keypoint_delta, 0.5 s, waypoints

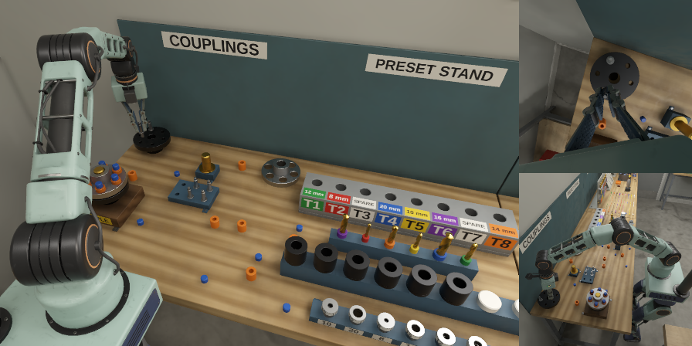R -410 678 1030, -4 99 12, 96 0 28, 10. Base. Camera 797, 0 66 75, 100 1 0

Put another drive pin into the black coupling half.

R476513534511500508491500502 B500500500
